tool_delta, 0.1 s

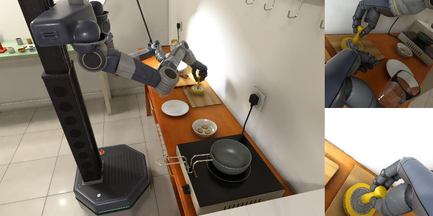R 202 591 1104, 3 100 1, 98 -3 19, 5, tips 15 34 124, 24 54 125, 6 54 125, -10 43 56, -22 42 51. L 4 576 1158, -25 41 -88, -96 -2 27, 96, tips 15 8 124, 22 -102 125, 4 -103 125, -13 -103 121, -28 -100 104. Base. Camera 688, -1 58 81, 100 2 0

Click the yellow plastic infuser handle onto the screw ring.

R499499506500500500495t501512496i498494498m500495498r500499500l501500500 L500500500500500500501t500500500i500500500m500500500r500500500l500499500 B500500500
